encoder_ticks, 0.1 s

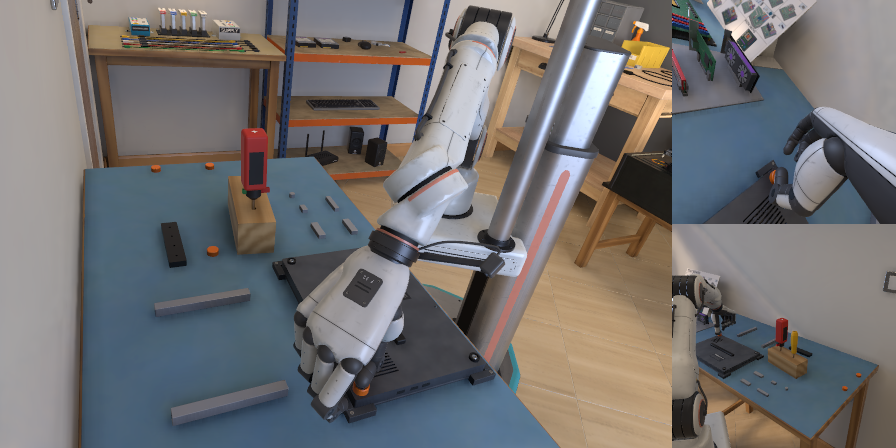R joints -76 34 79 -28 38 19, 256 735 834, 0 0 -100, 50 86 0, 14, tips 24 42 154, 24 92 157, 9 62 105, -14 57 94, -30 55 85. Torso joints 356. Base. Camera 294 1148 1345, 3 -85 -52, -99 -11 13
1181,2434,2944,1732,2477,2266,14,24,42,154,24,92,157,9,62,105,-14,57,94,-30,55,85,356,0,0,2048

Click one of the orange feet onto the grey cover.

1180,2439,2952,1727,2462,2280,13,24,42,154,25,91,157,9,62,105,-14,57,94,-30,56,85,356,0,0,2048
